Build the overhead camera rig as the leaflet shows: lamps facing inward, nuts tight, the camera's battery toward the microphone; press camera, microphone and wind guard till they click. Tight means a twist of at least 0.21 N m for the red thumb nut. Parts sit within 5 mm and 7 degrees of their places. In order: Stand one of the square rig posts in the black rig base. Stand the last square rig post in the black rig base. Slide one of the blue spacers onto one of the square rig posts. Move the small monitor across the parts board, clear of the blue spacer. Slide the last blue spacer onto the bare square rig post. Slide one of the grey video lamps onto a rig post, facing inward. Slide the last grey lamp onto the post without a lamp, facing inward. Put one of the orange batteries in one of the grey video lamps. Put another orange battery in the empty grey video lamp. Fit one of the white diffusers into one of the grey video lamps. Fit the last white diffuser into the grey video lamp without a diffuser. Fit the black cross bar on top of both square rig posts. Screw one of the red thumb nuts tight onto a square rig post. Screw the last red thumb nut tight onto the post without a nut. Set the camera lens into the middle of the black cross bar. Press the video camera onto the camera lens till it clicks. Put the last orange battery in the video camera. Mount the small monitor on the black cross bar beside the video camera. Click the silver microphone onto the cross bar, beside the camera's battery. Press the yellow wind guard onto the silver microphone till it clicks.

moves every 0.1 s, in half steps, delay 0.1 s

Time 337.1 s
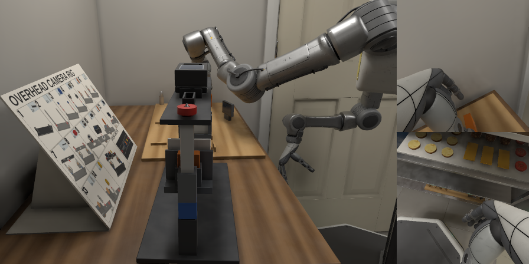C519 R606655548552578466419558509104t509490633i525612635m507613635r489613631e685598584 L513566598529596502503501400040t512488634i516411636m507453580r489457572e540548502

hold
L502514497t500499500i500503500
L502532497t501497500i500505500
L502540497
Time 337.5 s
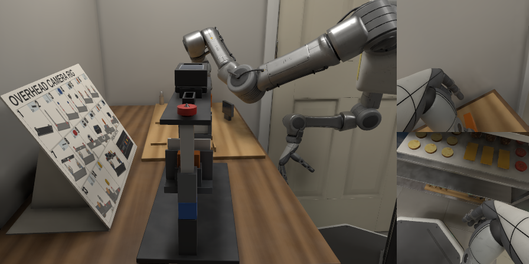C519 R606655548552578466419558509104t509490633i525612635m507613635r489613631e685598584 L513569598529596501502501400038t512487634i516412636m507453580r489457572e541549502

L499538497i500505500
L499530497i500505500
L502520497t500498500i500505500
L504510498t500498500i500506500
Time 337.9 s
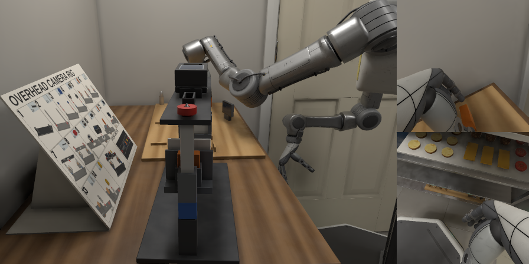C519 R606655548552578466419558509104t509490633i525612635m507613635r489613631e685598584 L513576597529596501502500400033t513485634i516419636m507453580r489457572e543552501

L503502499t501497500i500506500
Lt501496500i500506500
Lt501496500i500506500
Lt501495500i500506500
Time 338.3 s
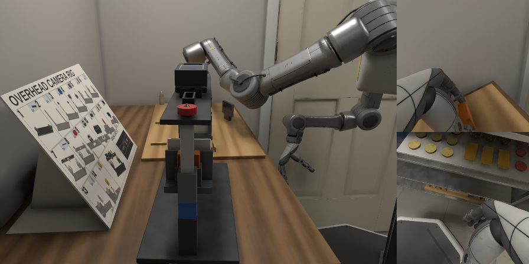C519 R606655548552578466419558509104t509490633i525612635m507613635r489613631e685598584 L513577597529596501502501400025t513481634i517425636m507453580r489457572e543552501

Lt501495500i500506500
Lt501495500i500502500
Lt500495499i500507498m500500499r500500499
Lt501487497i502515495m500500497r500500497
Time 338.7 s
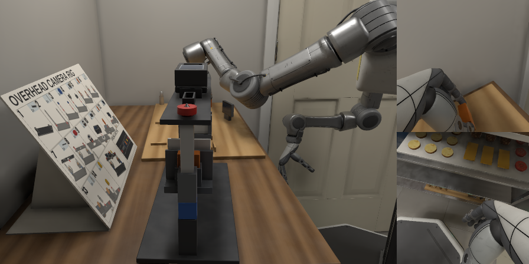C519 R606655548552578466419558509104t509490633i525612635m507613635r489613631e685598584 L513577597529596501502501400021t514477634i516428636m507453580r489457572e543552501

Lt501480495i503522492m500500496r500500497
Lt502478495i504522493r500500497
L501496498t502477494m500500497r500500497
Lt502477494m500500497r500500497
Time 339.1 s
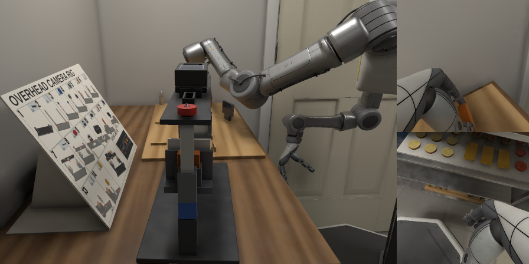C519 R606655548552578466419558509104t509490633i525612635m507613635r489613631e685598584 L513578597529596501502501400019t514477634i517431635m507453577r489456568e543552501

Lt502477494m500500497r500500497
L501492494500498500500t501478495i502522492m500500497r500499497
L502484485500496500500t501478495m500500497r500499497
L499474469500494500500t502478495m500500497r500499497
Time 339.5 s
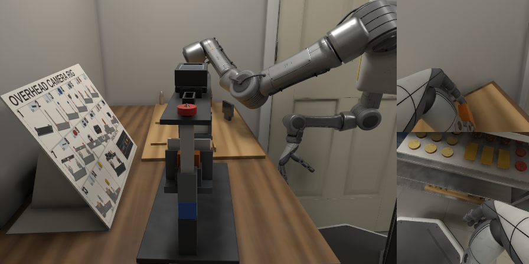C519 R606655548552578466419558509104t509490633i525612635m507613635r489613631e685598584 L513576597529596501503501400019t514477634i516430636m507453573r489456564e542553500

L498466452500490500500t502478494m500500497
L496458435500484500500t502478494m500500497r500499498
L495452418500482500500t502478494m500499498
L494448408498480499500t502478495r500498499
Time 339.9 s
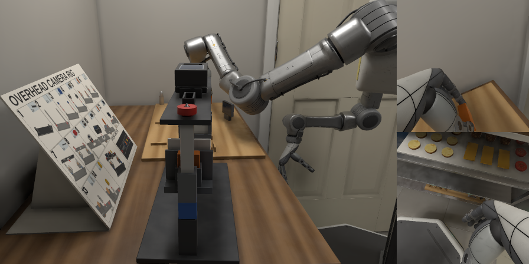C519 R606655548552578466419558509104t509490633i525612635m507613635r489613631e685598584 L512567583528596505515501401019t514477634i516431636m507452568r489455561e541557488

L494446404499478497500t502478495m500499499
L494446404499478497500t501478495e497512438
L493446405498480499500t501478495
L493446405498480499500t501478495
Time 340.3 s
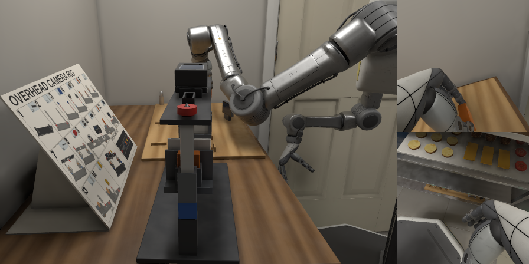C519 R606655548552578466419558509104t509490633i525612635m507613635r489613631e685598584 L510557565527596510529501404020t514477634i516431635m507451568r489453560e540560473

L493446405499478497500t501477495
L495446406499478497500t501477495e483476418
L495444406498480499500t501477494e479464409
L494444404498480499500t501478494e482456401
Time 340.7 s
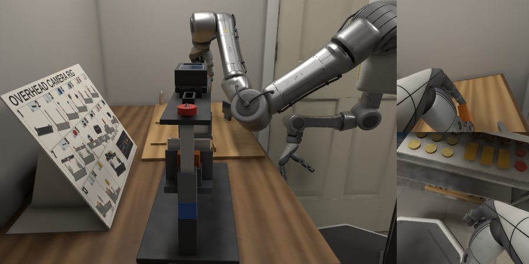C519 R606655548552578466419558509104t509490633i525612635m507613635r489613631e685598584 L508546544525596514545501411020t514477634i516431635m507451568r489453560e538556455

L494444404499478497500t501478494e489458408
L495446406499478497500t501478494e496454407
L494444408498478499500t501478495e500446405
L495446406500478500500t501478495
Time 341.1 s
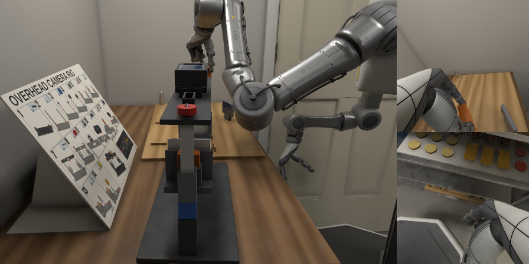C519 R606655547552578466419558509104t509490633i525612635m507613635r489613631e685598584 L507535524523596518559501420020t514477634i516431635m507451567r489453560e537546434

L496448405500478500500t501478495e516454414
L494450404498478499500t501478494e521444405
L493454401498478499500t501478494
L496458400500478500500t501478495
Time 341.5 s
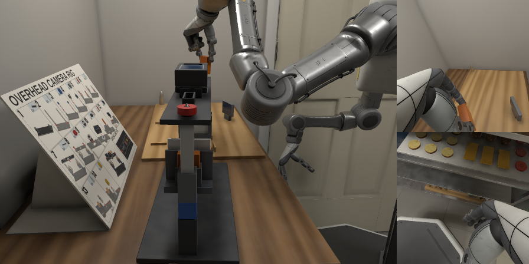C519 R606655547552578466419558509104t509490633i525612635m507613635r489613631e685598584 L505524502519596522572501431020t514477634i516431635m507451567r489453560e542537415

L494464399500476500500t501478495e540470428
L494468399498476499500t501478495e547464423
L495468397498476499500t501478495e545472436
L495470397498476499500t501477494e542484448
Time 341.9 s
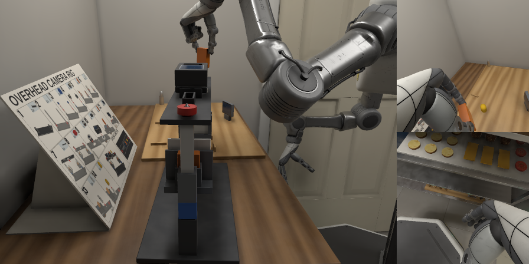C519 R606655547552578466419558509104t509490633i525612635m507613635r489613631e685598584 L503516477514596526585502447020t514477634i516431635m507451567r489453560e552531399

L494474396498476499500t501477494e550478443
L494472396498476499500t500477495e550474446
L495472395498476499500t500478495e550472450
L495472397498476499500t500478494e544480461
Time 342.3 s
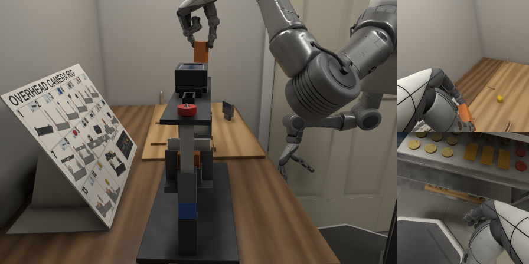C519 R606655547552578466419558509104t509490633i525612635m507613635r489613631e685598584 L501511458510595528592501461020t514477634i516431635m507451567r489453560e563527388

L495472397497474501500t500478494e546480462
L494472396497474501500t500477494e545476464
L495472395498476499500t500478495e543474467
L495472395500476500500t500478495e541474470
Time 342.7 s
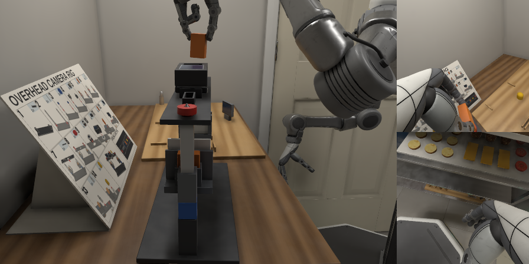C519 R606655547552578466419558509104t509490633i525612635m507613635r489613631e685598584 L500505435505595529598501479020t514477634i516431635m507451567r489453560e572522380

L495474395500474500500t500478494e531482479
L495478402497476501500t500478494e534478478
L497484415497478501500t500478494e533480480
L499498434497484501500t500478495
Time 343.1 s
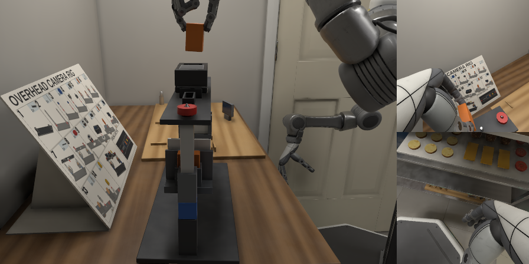C519 R606655547552578466419558509104t509490633i525612635m507613635r489613631e685598584 L498500413500595530600501497020t514477634i516431635m507451567r489453560e580518376

L498514460498490499500t500478495
L500520479t500478495
L502510492t500478495
L503500499499498502500t500477494
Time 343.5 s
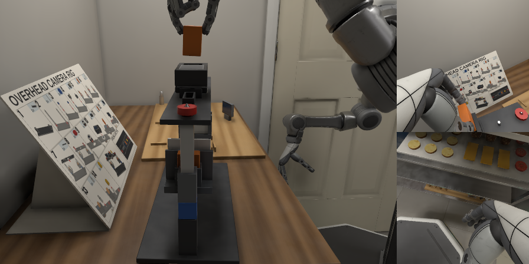C519 R606655547552578466419558509104t509490633i525612635m507613635r489613631e685598584 L497503406498596530600501503020t514477634i516431635m507451567r489453560e581520375

Lt500477494
Lt500477494
L504500500499500497500t499478494
L503504502498500496500t499478494
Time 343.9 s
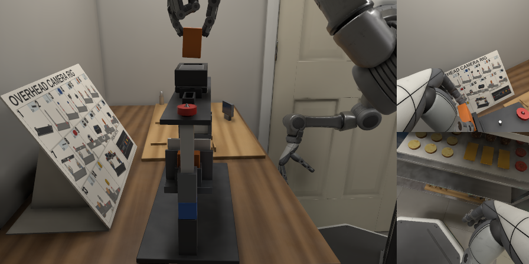C519 R606655547552578466419558509104t509490633i525612635m507613635r489613631e685598584 L497503406498596529600501504020t514477634i516431635m507451567r489453560e581520375

L502506504499500495500t499478495
L502508504499500495500t499478495
L503508502t499478495
L503508502498500499500t499477494
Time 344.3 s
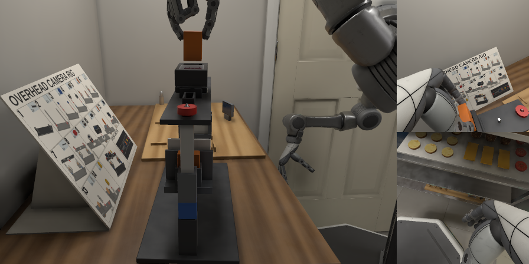C519 R606655547552578466419558509104t509490633i525612635m507613635r489613631e685598584 L497505406501596528600497504020t514477634i516431635m507451567r489453560e581519375

L503508502t499477494
L504508500t499477494
L503508499t499478494
L502506501t499478494
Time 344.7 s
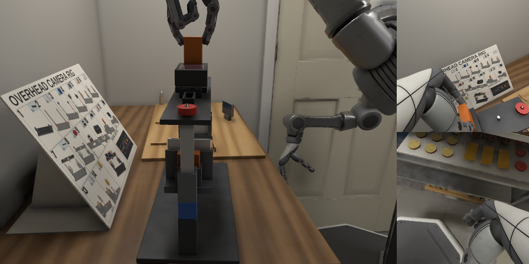C519 R606655547552578466419558509104t509490633i525612635m507613635r489613631e685598584 L497508406502596527600497504020t514477634i516431635m507451567r489453560e582521375

L503506502t499478494
L504508500t499478495
L503508499t499478495
L503508499t499478495
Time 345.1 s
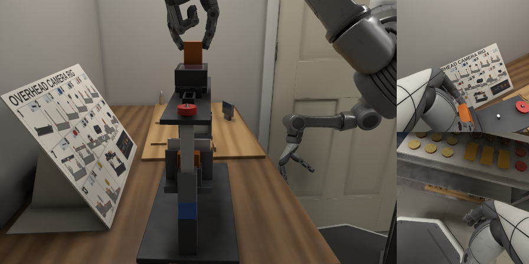C519 R606655547552578466419558509104t509490633i525612635m507613635r489613631e685598584 L497510406502596527600497504020t514477634i516431635m507451567r489453560e583522375

L503508502t499477494
L503506502t499477494
L504506500t499477494
L504506500t499478494
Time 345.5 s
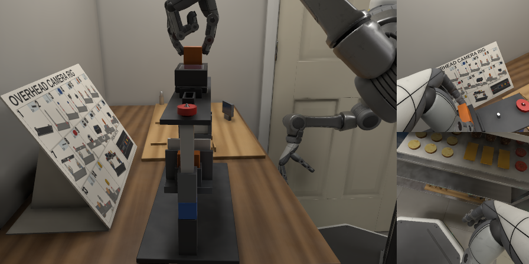C519 R606655547552578466419558509104t509490633i525612635m507613635r489613631e685598584 L497512406502596527600497504020t514477634i516431635m507451567r489453560e584524375

L502508501t499478494
L502508501t498478494
Lt498478495
L504502500t498478495
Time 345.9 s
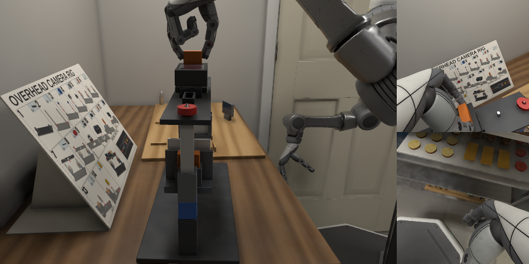C519 R606655547552578466419558509104t509490633i525612635m507613635r489613631e685598584 L497514406502596527600497504020t514477634i516431635m507451567r489453560e584525375

Lt498478495i504522492
Lt498478495
Lt498481496i503519494
Lt499492499i501508498
L503500499t500500499i499500500
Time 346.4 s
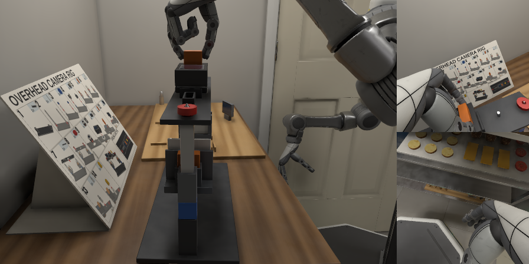C519 R606655547552578466419558509104t509490633i525612635m507613635r489613631e685598584 L497514406502596527600497504020t514477634i517431635m507451567r489453560e584525375

Lt500501500i500499500
L502498501i500499500
L503488499i500499500
L504476498t500501500i500498500
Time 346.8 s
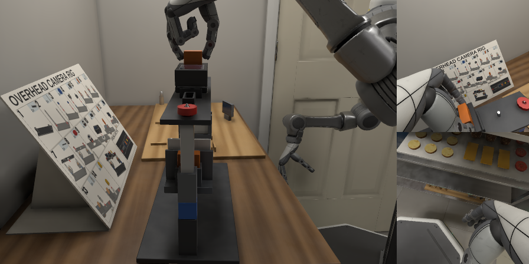C519 R606655547552578466419558509104t509490633i525612635m507613635r489613631e685598584 L497514406502596527600497504023t514480634i516429636m507451567r489453560e584524375

L504468498t499505500i500493500m500501503r500501502
L504464498t499508500i500488500m500502507r500503506
L504474498t498509500i500486500m500502508r500503507
Lt498510500i500487500m500501507r500502507
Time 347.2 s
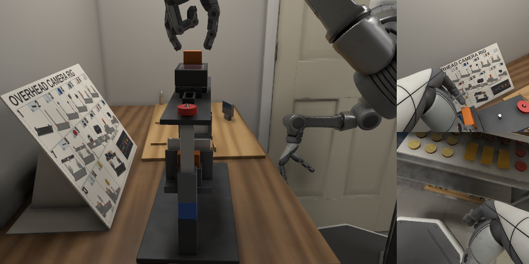C519 R606655547552578466419558509104t509490633i525612635m507613635r489613631e685598584 L497508405502596527600497504033t513485634i516419636m507453573r489455564e582520375

Lt499506500m500500505r500501505
Lm499499504r500500503
Lt500499500r500500502
Lt500498500
